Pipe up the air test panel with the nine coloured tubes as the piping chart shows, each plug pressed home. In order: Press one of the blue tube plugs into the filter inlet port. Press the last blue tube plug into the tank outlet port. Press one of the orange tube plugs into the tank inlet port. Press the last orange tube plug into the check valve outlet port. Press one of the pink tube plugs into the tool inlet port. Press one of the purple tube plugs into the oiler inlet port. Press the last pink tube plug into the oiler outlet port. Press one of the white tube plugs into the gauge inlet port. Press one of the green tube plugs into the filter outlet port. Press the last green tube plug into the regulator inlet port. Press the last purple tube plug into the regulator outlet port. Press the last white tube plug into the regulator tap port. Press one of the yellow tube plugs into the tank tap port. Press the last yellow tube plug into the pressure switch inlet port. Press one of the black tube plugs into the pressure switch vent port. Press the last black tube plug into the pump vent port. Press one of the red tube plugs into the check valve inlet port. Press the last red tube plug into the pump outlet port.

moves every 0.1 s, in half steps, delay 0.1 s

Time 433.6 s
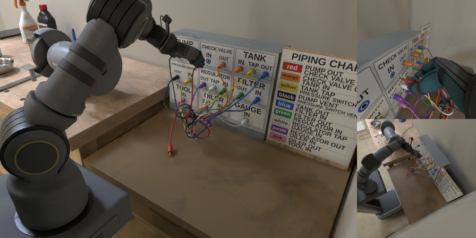C530 R514578466540575553580500440003t514528604i513548605m506538553e471525380

hold
hold
hold
hold
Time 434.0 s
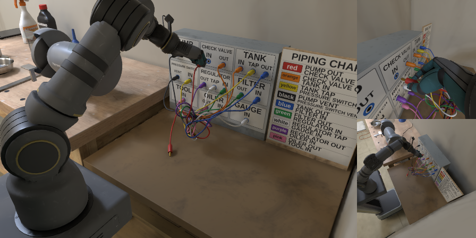C530 R514578467540574554580500440003t514528604i513548605m506538553e471526380

hold
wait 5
R506500506503506498500
R511500510507510496500
R513500513
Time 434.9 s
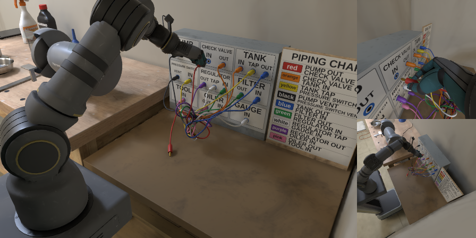C530 R515577467541574554580500440003t513528604i513548605m506538553e471526381

R513500513
R509500511502502499500
R508500509
R506500506
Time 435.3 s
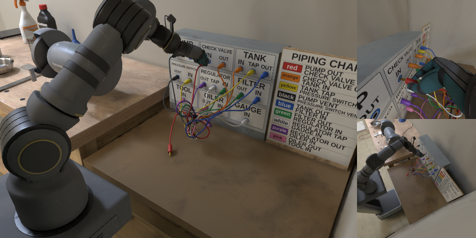C530 R517578470544572554577500436003t513528604i513548605m506538553e472528384

R507502503
R505500504
R506498506
hold
